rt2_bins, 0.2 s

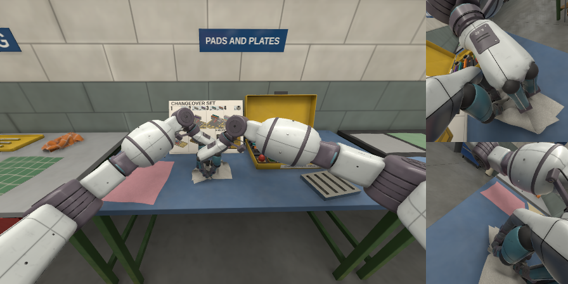R 748 20 871, 3 1 -100, 0 100 1, 0, tips 21 53 150, 29 64 153, 6 65 154. L 827 17 871, 1 0 -100, 0 100 0, 0, tips 24 -51 151, 31 -70 154, 6 -67 153. Base. Camera 256 0 1300, 88 0 -48, 0 -100 0

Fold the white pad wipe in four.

0 128 128 128 128 128 128 255 128 128 128 128 127 128 128 128 128 128 128 128 128 128 128 255 129 127 128 127 129 128 128 128 128 128 128 128
